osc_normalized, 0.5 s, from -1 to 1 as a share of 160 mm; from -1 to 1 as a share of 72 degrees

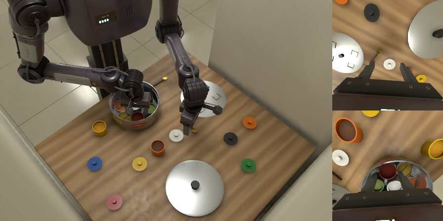R 234 -8 932, 0 0 -100, -55 -84 0, 61. L 403 139 978, -1 0 -100, 58 -81 0, 72. Base. Camera 907 -237 2016, -48 26 -84, 47 88 0

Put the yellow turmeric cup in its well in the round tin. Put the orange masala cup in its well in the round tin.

[-0.061, -0.318, 0.235, 0.004, 0.000, -0.099, -0.11, -0.026, -0.204, -0.053, -0.005, -0.003, -0.034, -0.31, 0.000, 0.000, 0.000]
